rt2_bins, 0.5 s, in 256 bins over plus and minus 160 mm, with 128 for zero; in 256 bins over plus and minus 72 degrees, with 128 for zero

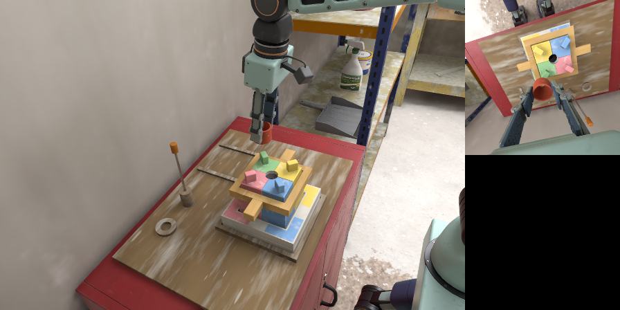R 484 -30 233, 13 -1 -99, 0 100 -1, 43. Base. Camera 201 521 669, 43 -64 -64, -86 -50 -9

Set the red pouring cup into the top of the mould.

0 96 163 106 128 128 128 185 128 128 128
